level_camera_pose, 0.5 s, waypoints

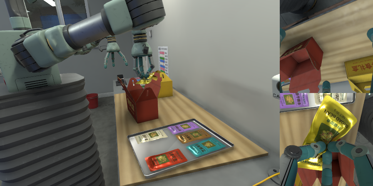R 8 141 698, 2 100 -3, -95 3 32, 5, tips 0 -10 145, 9 6 144, -9 7 145. L -182 123 1059, 2 100 -8, -32 8 94, 142, tips 0 82 147, 71 -41 147, -71 -41 147. Base. Camera 426, -3 31 95, 100 9 0
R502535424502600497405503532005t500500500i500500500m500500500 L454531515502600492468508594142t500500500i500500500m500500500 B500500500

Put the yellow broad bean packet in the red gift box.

R492539461501600500402501483000t500503499i498499499m502497499 L454531515502600492468509594142
